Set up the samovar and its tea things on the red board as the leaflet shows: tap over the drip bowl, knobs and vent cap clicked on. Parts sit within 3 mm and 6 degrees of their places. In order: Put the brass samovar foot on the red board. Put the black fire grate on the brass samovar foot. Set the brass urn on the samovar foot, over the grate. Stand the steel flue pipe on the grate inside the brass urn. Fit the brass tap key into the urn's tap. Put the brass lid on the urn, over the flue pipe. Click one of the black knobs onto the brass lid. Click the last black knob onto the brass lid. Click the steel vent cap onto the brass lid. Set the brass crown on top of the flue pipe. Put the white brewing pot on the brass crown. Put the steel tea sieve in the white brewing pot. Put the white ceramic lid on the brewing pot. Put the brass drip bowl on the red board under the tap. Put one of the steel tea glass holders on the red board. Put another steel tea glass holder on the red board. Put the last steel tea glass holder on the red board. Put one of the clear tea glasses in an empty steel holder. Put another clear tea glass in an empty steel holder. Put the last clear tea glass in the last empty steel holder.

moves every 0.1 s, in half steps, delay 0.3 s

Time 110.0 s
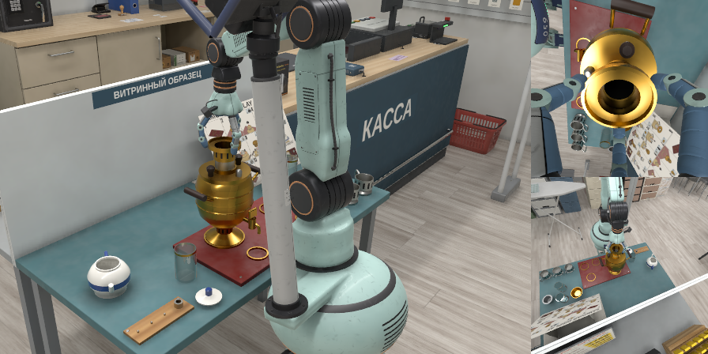C527 R474647585499600499446500584085t500449646i544525647m457524646e526551523

R500510497
hold
R500500500
hold
Rt500516498i481487496m519488496
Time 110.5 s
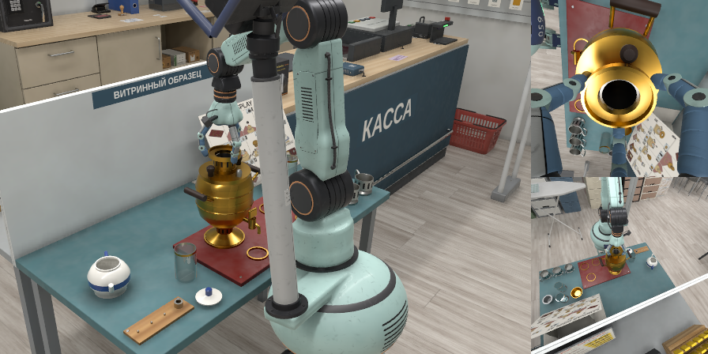C527 R474651585499600499446500584086t500448646i545525647m457524647e525551524

Rt500505500i493495500m506496500
Rt500499500i501501500m499500500
Rt500497500i503502500m497502500
Rt500495500i504502500m496502500
Rt500495500i504503500m494504500
Rt500498500m496503500
Ri501501500m498502500
R500498500t500498500i503502500m497502500
R500480500i502502500
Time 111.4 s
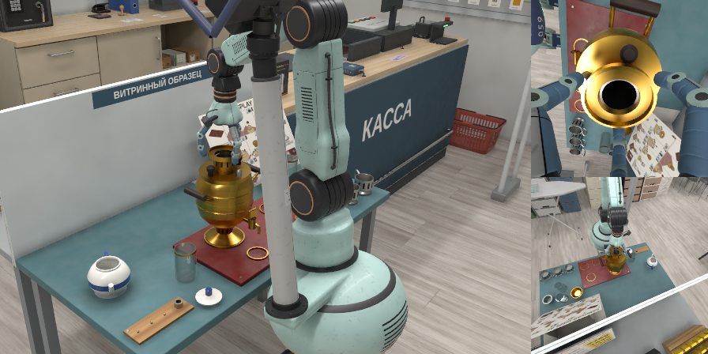C527 R474651585499600499446500584098t500442647i550528647m451528647e525551524

R500462500m498502500
R497460497t500499500
R491468492499498498500
R477484480499496498500
R461496467500496500500
R443500451500494500500
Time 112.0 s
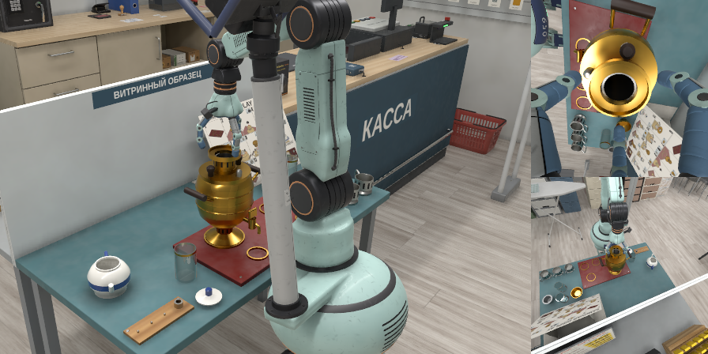C527 R474644584499600499446500584103t500440647i551530647m448530647e527551522

R428500439498492501500t500494500i505503500m495503500
R421502433498492501500t500489500i510505500m490506500
R419506431498492501500i509505500
R420514429498490501500
R422524432498490501500
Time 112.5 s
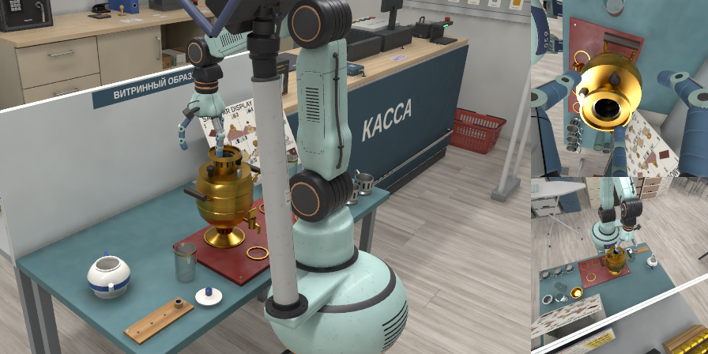C527 R459643572500600499441501581110t500437647i554532647m446532647e526551525

R425536435498492501500
R424548438500492503500
R432560444500492503500
R439568446498494501500
R440574448498494501500
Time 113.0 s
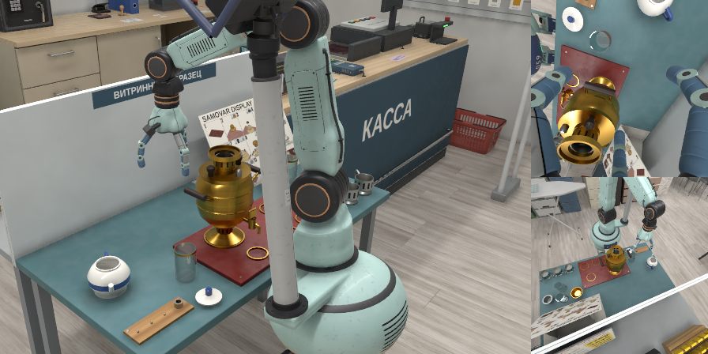C527 R437649553501600500435501576126t500429647i561535647m439536647e512554530

R442578449498494501500
R444580453498494501500
R445580454500494503500
R444580453500494503500
R447578453498494501500
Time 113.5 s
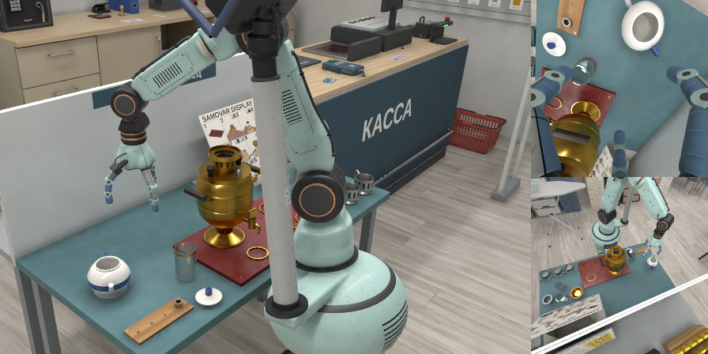C527 R420669539501600500430501571126t500429647i561535647m439536647e492562531

R453572461498494501500
R462564469
R478552482500498503500
R492540493
R499522498
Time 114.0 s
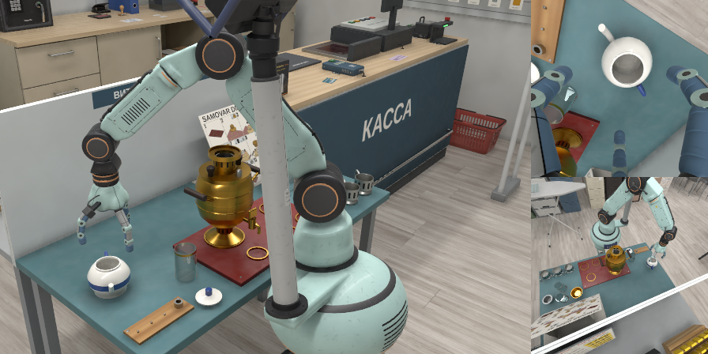C527 R406690527501600500426501568126t500429647i561535647m439536647e473574528

hold
hold
R500516503t500505500i497498500m504498500
R501532504
R501542504i497498500m504498500
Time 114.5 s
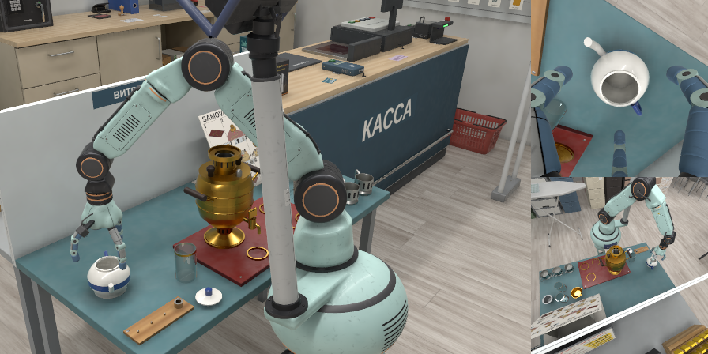C527 R404697525500600500426500567126t500429647i561535647m439536647e470576528

R500546503i497499501m502498501
R501548502t500509501i487493501m512493501
R500548500t500502500i497498500m503498500
R500538500t500501500i499499499m502499499
R500526500t500500499m497501499
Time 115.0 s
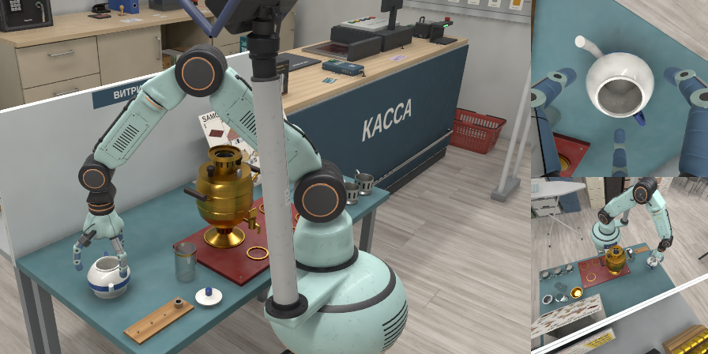C527 R404707526500600500426500567116t500435647i557533647m443533647e464582528

R500514500i502501499
Rt500504500
Rt500505500
Rm500501500
Ri494496501m506497501
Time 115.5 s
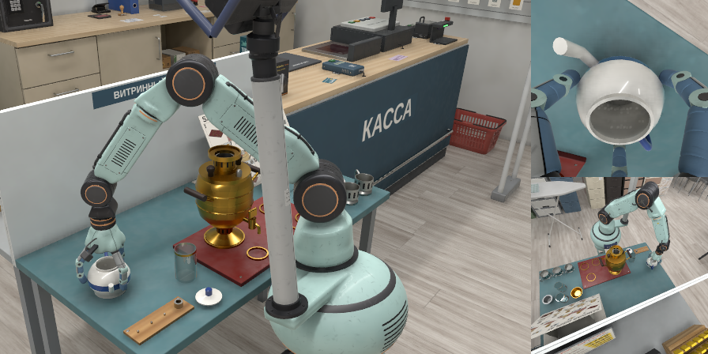C527 R404714526500600500426500567108t500439646i554531647m446531647e461585528

R500500500t500510500i483490500m516491500
Rt500518499i473485498m526485497
Rt500523498i469483496m530483495
Ri470483496m529484496
R500492500
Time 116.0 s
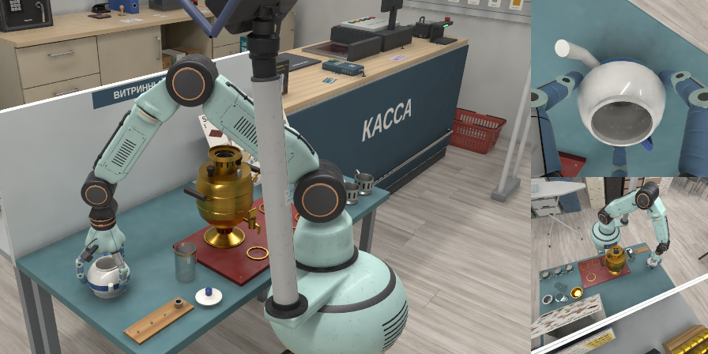C527 R404714526500600500426500567101t500443646i552530647m449529647e461585528

R500476500
R501462502
R504456502498502501500
R512456508500506500500
R523450522500510500500
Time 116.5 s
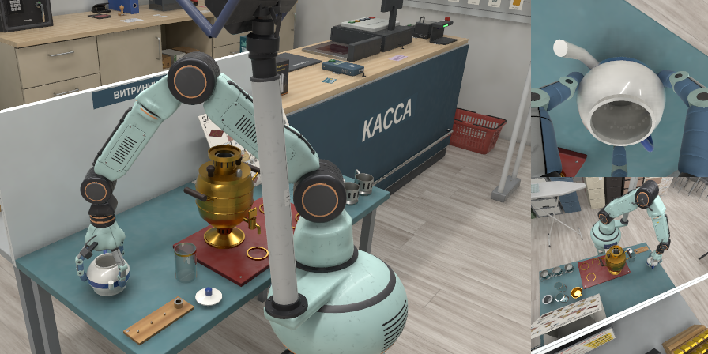C527 R405710526500600500426500567099t500444647i551529647m450528647e464583528

R536440532500514500500
R547424539500520500500
R551416544500522500500
R553414547499522498500
R552416546500522497500
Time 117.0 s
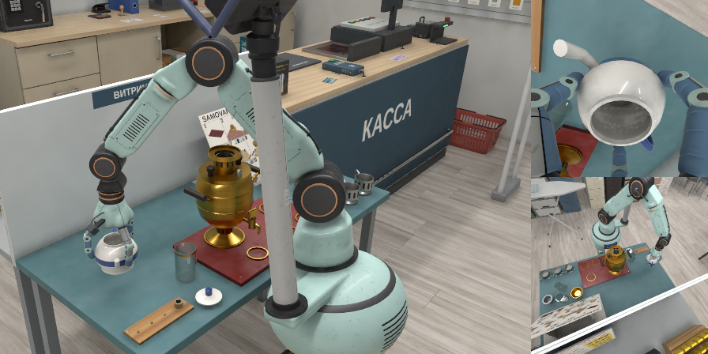C527 R412694532499600499434500575099t500444647i551529647m450528647e476571531

R552414546500524497500
R555414546500524500500
R555414546500522500500
R553414547500522497500m527483496
R552416546500524497500
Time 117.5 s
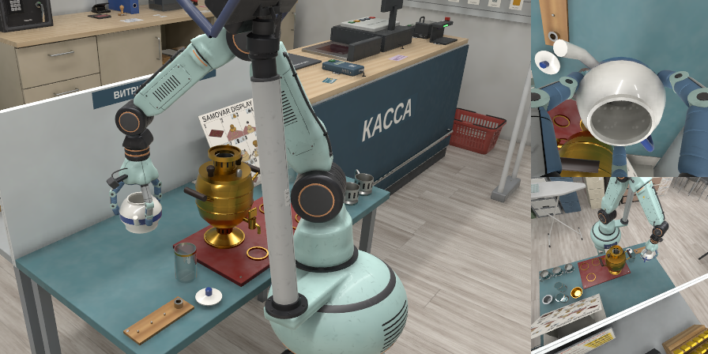C527 R427671545499600499452501588099t500444647i551529647m450528647e499559533

R552414546502524499500
R553414547502522499500
R553416547500522497500
R553418547500524497500
R558424553499526498500
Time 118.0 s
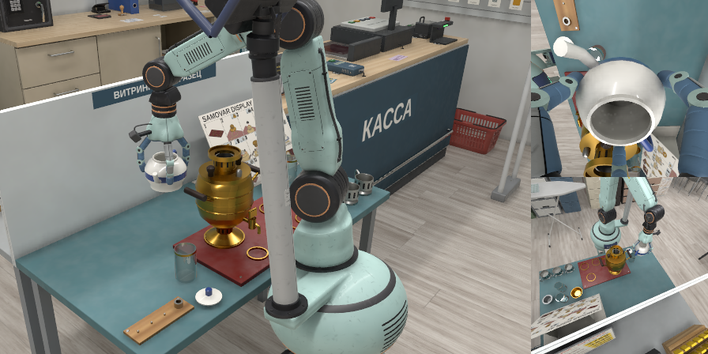C527 R442647558498600499472501596099t500444647i551529647m450528647e519552529

R569438560500530500500
R575458565502532499500
R578478568500534497500
R574492566500532497500
R558498553502526499500i472483496m528484496
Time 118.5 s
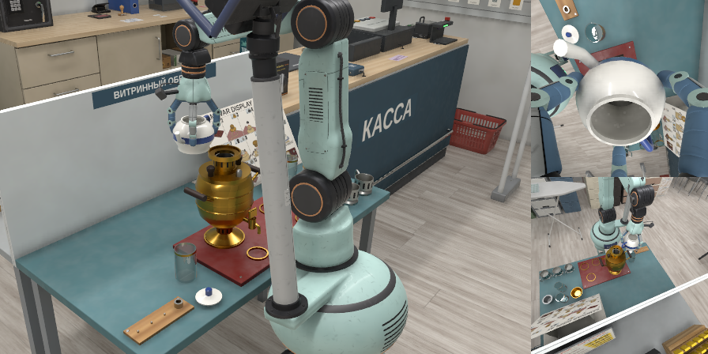C527 R460630572498600498497502600099t500444647i551529647m450528647e530551522

R543504537502520499500
R525514521500512497500
R512518511
R504510505502502499500
hold
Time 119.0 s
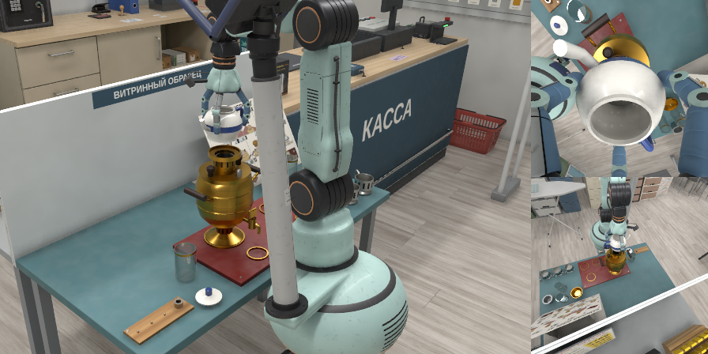C527 R474630585498600498519502598099t500444647i551529647m450528647e529551519

hold
R499506496502502499500
R498516494503504497500
R499530496
R499536498
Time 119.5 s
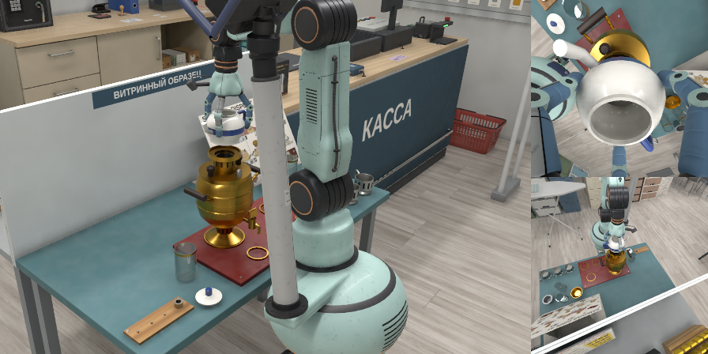C527 R475633585499600499521501598099t500444647i551529647m450528647e529551519

R500528500
R500518500
R500512500
R500510500
R502506499
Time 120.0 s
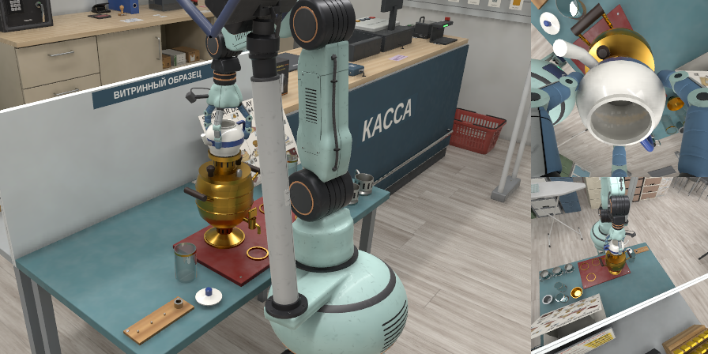C527 R474640584500600500522500598099t500444647i551529647m450528647e528551520

Ri471483496m527482496
hold
R500500500
R500502500t500517499i478487498m521487498
Rt500506500i493495500m507496500
Rt500499500i501500500m499501500
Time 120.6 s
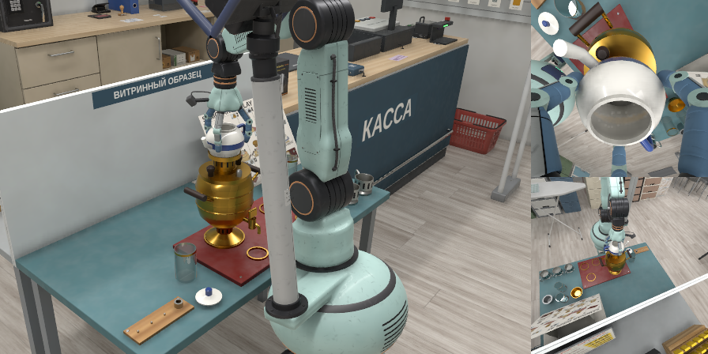C527 R474642584499600500522500598100t500443647i552529647m450528647e528551521

Rt500497500i503501500m497501500
Rt500495500i504502500m496502500
Rt500493500i504503500m495503500
Rt500495500m497502500
Rt500498500i500501500m499501500
R500496500t500496500i502502500m497503500
R500480500
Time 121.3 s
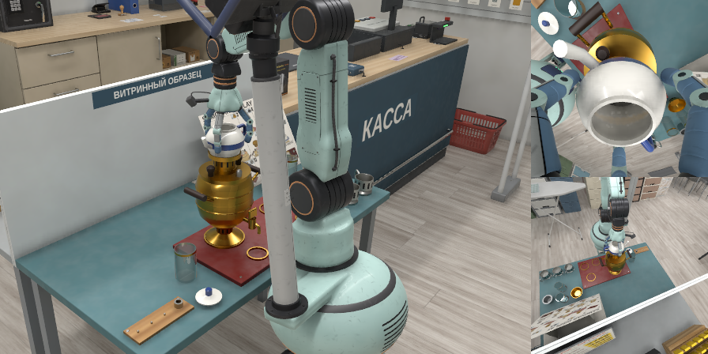C527 R474642584500600500522500598113t500436647i557532647m444531647e527551521

R500462500
R500448500
R500442500
R500436500
R500434500t500508500i495497500m504498500
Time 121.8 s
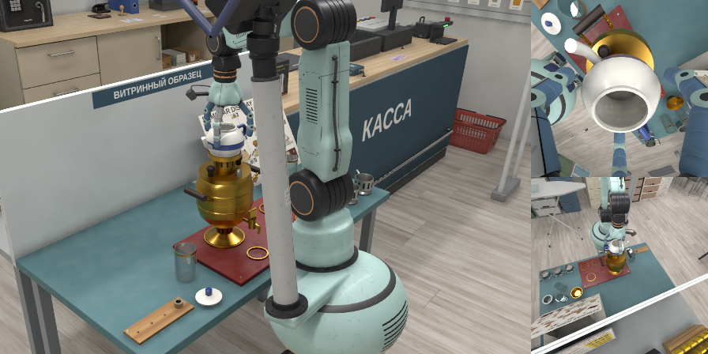C527 R475635584500600500522500598120t500432647i558534647m441534647e529551519

R500448500t500514500i490494500m509495500
R500464500i490494500m509495500
R498482501i490494500m509494500
Ri496498500m508495500
R500500500t500503500i496498500m503498500
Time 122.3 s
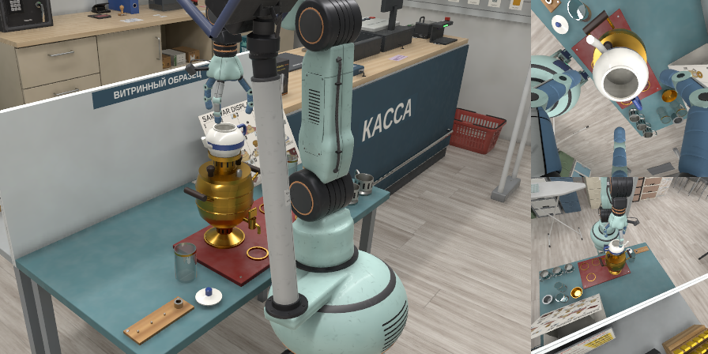C527 R475619584500600500522500598100t500444647i550529647m449530647e531551517

Rt500501500i499500500
Rt500501500i490494499m508495499
Rt500502500i498499500m502499500
Rt500506499i493496499m507496499 B499499500
Rt500503500i503502500m498501500 B498497500
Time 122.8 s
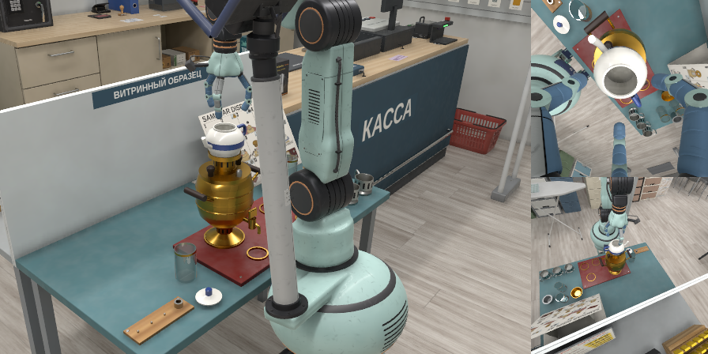C527 R475619584500600500522500598087t500447647i543525647m456525647e531551517

B497493500
Rt500499500 B495488500
B492484500
Ri501500500 B490481500
B489477500
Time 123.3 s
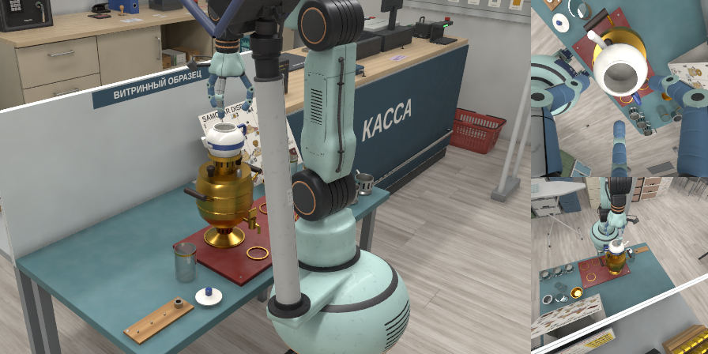C527 R477619585500600500522500598083t500450647i543525646m457524647e533551519

B488474500
B486471500
B485469500
B484467500
B483465500
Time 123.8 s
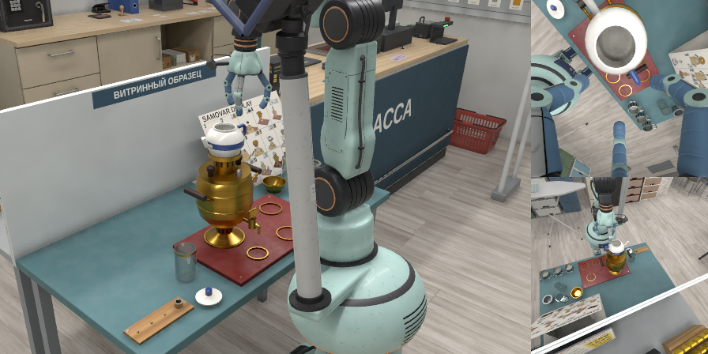C527 R491619592500600500522500598084t500450646i543525646m457525647e547551525

B483463500
B482463500
B482462499
B482463499
B483464500
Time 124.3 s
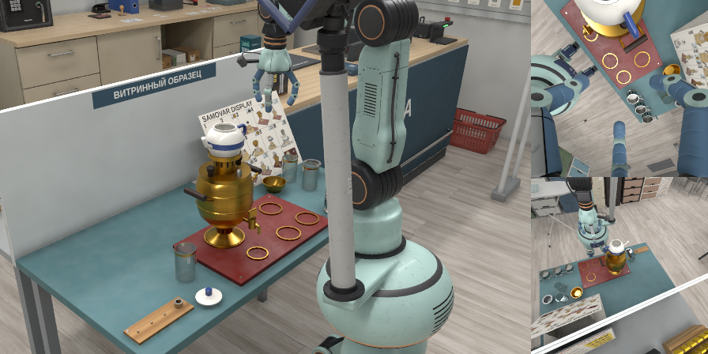C527 R511619601500600500522500598084t500450646i543525646m457525647e567551534

B483466500
B484467500
B485469500
B486471500
B488474500
